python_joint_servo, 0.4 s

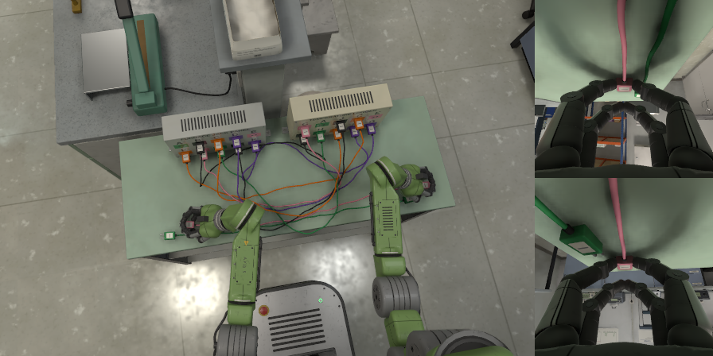R joints 8 -16 65 51 -8 -116 30, 470 -436 879, -7 -73 -68, 100 -9 0, 17, tips 18 -15 146, 18 18 146, -18 6 146, -18 -4 146. L joints -13 -31 74 55 -6 -120 36, 471 294 880, 15 71 -69, -98 20 0, 17, tips 18 17 146, 18 -17 146, -18 -5 145, -18 5 145. Torso joints 698. Base. Camera 280 91 2014, 25 -4 -97, -17 -99 0
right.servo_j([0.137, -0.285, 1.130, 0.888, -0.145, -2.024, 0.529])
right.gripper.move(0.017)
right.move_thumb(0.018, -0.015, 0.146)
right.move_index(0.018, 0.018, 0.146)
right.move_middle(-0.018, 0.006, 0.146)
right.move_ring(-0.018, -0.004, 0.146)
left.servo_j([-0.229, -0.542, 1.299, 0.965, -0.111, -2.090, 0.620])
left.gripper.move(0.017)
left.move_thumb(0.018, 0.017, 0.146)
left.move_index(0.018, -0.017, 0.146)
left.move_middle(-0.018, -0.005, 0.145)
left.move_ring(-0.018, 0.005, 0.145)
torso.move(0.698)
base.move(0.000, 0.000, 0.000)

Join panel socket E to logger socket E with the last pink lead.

right.servo_j([0.121, -0.365, 1.218, 0.997, -0.134, -2.016, 0.354])
right.gripper.move(0.003)
right.move_thumb(0.018, -0.005, 0.142)
right.move_index(0.018, 0.002, 0.140)
right.move_middle(-0.018, -0.008, 0.139)
right.move_ring(-0.018, 0.011, 0.138)
left.servo_j([-0.267, -0.597, 1.374, 1.056, -0.111, -2.103, 0.479])
left.gripper.move(0.003)
left.move_thumb(0.018, 0.006, 0.142)
left.move_index(0.018, -0.001, 0.140)
left.move_middle(-0.018, 0.009, 0.138)
left.move_ring(-0.018, -0.009, 0.138)
